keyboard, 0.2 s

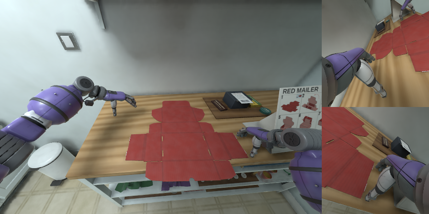R 413 474 283, 1 100 -1, 3 1 100, 91, tips 15 -5 125, 21 102 123, 4 98 125, -12 100 122. L -200 397 450, 15 99 8, -86 17 -47, 96, tips 15 12 123, 21 -106 124, 4 -106 125, -13 -107 122. Base. Head -4 40. Camera 489, 0 64 77, 100 0 0

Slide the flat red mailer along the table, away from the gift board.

R> a4 f1 i2 x1 index 0 -4 3
